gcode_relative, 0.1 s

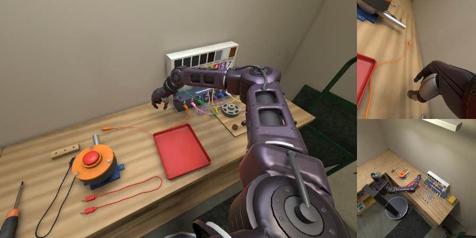R 577 -294 91, 9 -9 -99, 71 71 0, 13, tips 13 21 104, 13 57 105, 6 36 63, -9 34 55, -18 33 50. Base. Head -37 46. Camera 116 -51 548, 55 -42 -72, -60 -80 0

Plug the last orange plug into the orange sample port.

G91 G1 X5.8 Y12.3 Z-0.1 A2.1 B1.7 C-4.6 S13.1
